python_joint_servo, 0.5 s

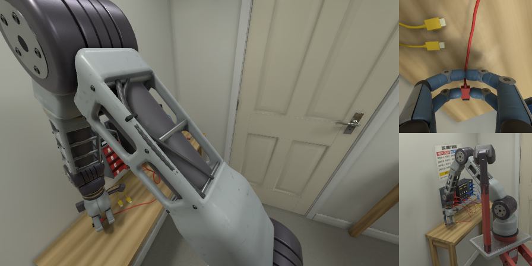R joints -23 36 116 10 26 -166, 731 214 854, 0 8 -100, -100 -1 0, 0, tips 19 -7 130, 18 6 130, -18 14 130, -18 -14 130. Torso joints 419. Base. Camera 277 132 1414, 65 -56 -51, -65 -76 0
arm.servo_j([-0.403, 0.629, 2.028, 0.174, 0.457, -2.904])
arm.gripper.move(0.000)
arm.move_thumb(0.019, -0.007, 0.130)
arm.move_index(0.018, 0.006, 0.130)
arm.move_middle(-0.018, 0.014, 0.130)
arm.move_ring(-0.018, -0.014, 0.130)
torso.move(0.419)
base.move(0.000, 0.000, 0.000)

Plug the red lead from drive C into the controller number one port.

arm.servo_j([-0.327, 0.407, 2.174, 0.115, 0.530, -2.720])
arm.move_thumb(0.019, 0.010, 0.117)
arm.move_index(0.018, -0.018, 0.110)
arm.move_middle(-0.018, -0.012, 0.111)
arm.move_ring(-0.018, 0.012, 0.112)
